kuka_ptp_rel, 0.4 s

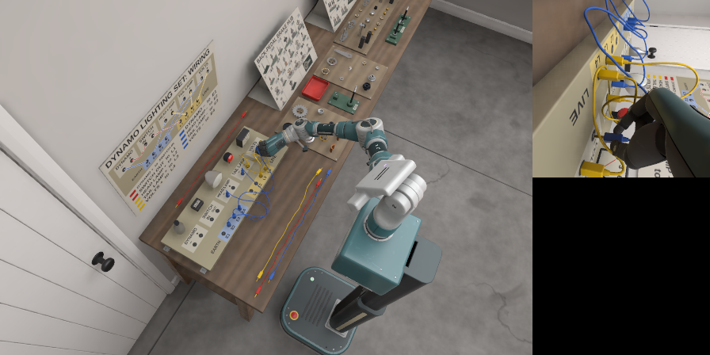R joints 35 57 -64 61 -13 42 5, 599 -332 40, 81 11 -57, -5 99 13, 1, tips 13 35 124, 17 56 125, 7 45 63, -11 42 56, -22 42 51. Torso joints 875. Base. Camera 161 444 1482, 21 -41 -89, -87 -49 2

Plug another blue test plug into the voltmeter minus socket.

PTP_REL {A1 -0.19, A2 -0.69, A3 0.13, A4 -1.10, A5 0.05, A6 0.47, A7 -0.49}
GRIP(0.0)
